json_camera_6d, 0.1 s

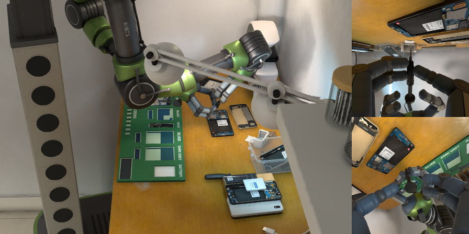R 147 -61 1666, -47 69 56, -49 33 -81, 36, tips 0 -27 129, 12 26 131, -12 26 130. L 128 -22 1705, 80 60 -2, 44 -56 70, 6, tips 0 12 129, 12 -11 130, -12 -11 130. Base. Camera 1054, 0 -81 -58
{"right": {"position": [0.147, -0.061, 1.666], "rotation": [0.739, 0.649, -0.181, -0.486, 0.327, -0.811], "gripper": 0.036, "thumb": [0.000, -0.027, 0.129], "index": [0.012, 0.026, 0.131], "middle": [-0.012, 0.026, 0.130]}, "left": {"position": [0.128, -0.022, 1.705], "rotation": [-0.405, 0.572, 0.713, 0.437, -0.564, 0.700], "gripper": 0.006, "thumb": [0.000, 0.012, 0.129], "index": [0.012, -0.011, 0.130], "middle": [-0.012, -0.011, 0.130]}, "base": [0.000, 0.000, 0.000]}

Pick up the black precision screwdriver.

{"right": {"position": [0.139, -0.047, 1.682], "rotation": [0.740, 0.648, -0.181, -0.486, 0.329, -0.810], "gripper": 0.036, "thumb": [0.000, -0.027, 0.129], "index": [0.012, 0.026, 0.131], "middle": [-0.012, 0.026, 0.131]}, "left": {"position": [0.128, -0.022, 1.705], "rotation": [-0.404, 0.573, 0.713, 0.437, -0.564, 0.701], "gripper": 0.000, "thumb": [0.000, 0.008, 0.126], "index": [0.012, -0.008, 0.129], "middle": [-0.012, -0.006, 0.127]}, "base": [0.000, 0.000, 0.000]}
